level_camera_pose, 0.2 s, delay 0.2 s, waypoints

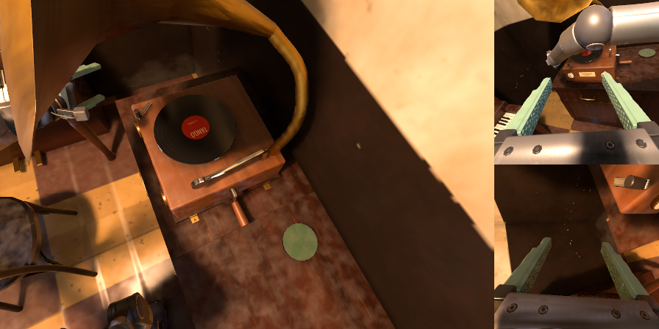R -345 559 452, 28 47 84, -16 88 -44, 80. L -548 338 -52, 65 29 71, 69 18 -70, 80. Camera 819, 11 92 38, 99 -12 0
R414640363528547584484588456080 L363584237565529571569518430080

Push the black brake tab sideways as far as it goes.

done
